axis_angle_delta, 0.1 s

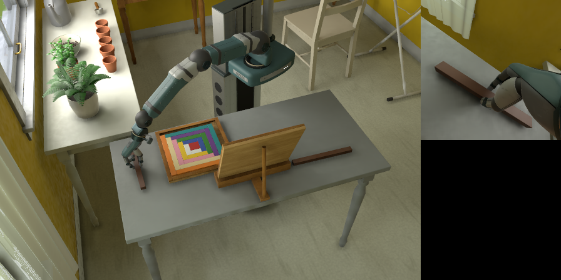R 84 -755 783, 24 6 -97, -32 -94 -14, 10, tips 15 28 124, 15 62 125, 7 44 70. Base. Camera 1325 -1170 2216, -58 39 -72, 60 80 -5

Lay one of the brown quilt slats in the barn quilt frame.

position: 0.1 0.1 1.7; rotation: 0.10 -0.87 0.49 0.1; gripper: 0.0; thumb: 0.1 1.2 -0.3; index: 0.2 -1.3 -0.4; middle: 0.0 0.0 -0.2
